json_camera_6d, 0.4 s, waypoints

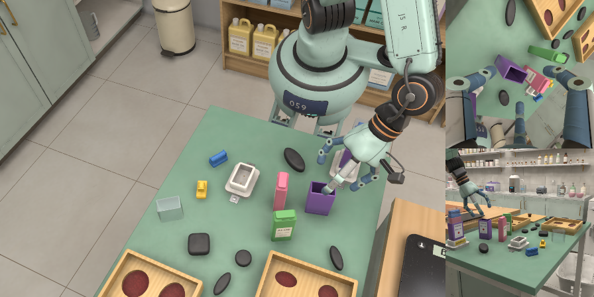R 249 66 828, -40 66 63, -91 -36 -21, 89, tips 0 -52 147, 46 26 147, -45 26 147. Camera 1678, -4 -60 -80
{"arm": {"position": [0.249, 0.066, 0.828], "rotation": [-0.091, 0.661, -0.745, -0.910, -0.358, -0.207], "gripper": 0.089, "thumb": [0.000, -0.052, 0.147], "index": [0.046, 0.026, 0.147], "middle": [-0.045, 0.026, 0.147]}}

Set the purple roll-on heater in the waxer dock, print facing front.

{"arm": {"position": [0.245, 0.080, 0.849], "rotation": [-0.099, 0.660, -0.744, -0.909, -0.365, -0.202], "gripper": 0.064, "thumb": [0.000, -0.039, 0.147], "index": [0.035, 0.020, 0.147], "middle": [-0.035, 0.020, 0.147]}}
